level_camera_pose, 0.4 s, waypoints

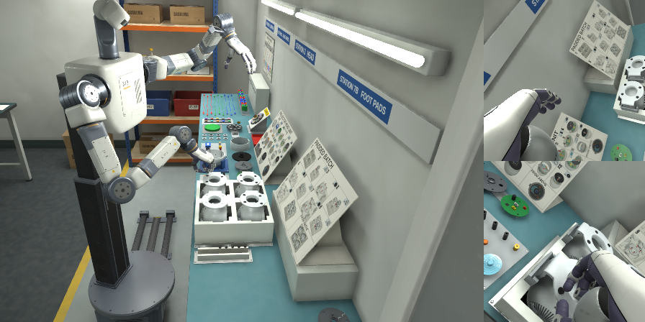R -138 750 1291, -5 100 -1, 96 5 26, 4, tips 18 33 107, 18 61 108, 6 44 74, -10 40 66, -21 39 59. L -5 357 1564, 0 100 0, -81 0 59, 96, tips 15 21 118, 21 -114 119, 4 -115 121, -13 -115 117, -28 -113 96. Base. Camera 929, 2 47 88, 100 -4 0
R466688573495600499596505526004t500500500i500500500m500500500r500500500l500500500 L499589641500600500419500559096t500500500i500500500m500500500r500500500l500500500 B500500500

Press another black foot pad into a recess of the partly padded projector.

R466691573495600499596505526004i499499500l500500499 Li500499499m500499499r500501500
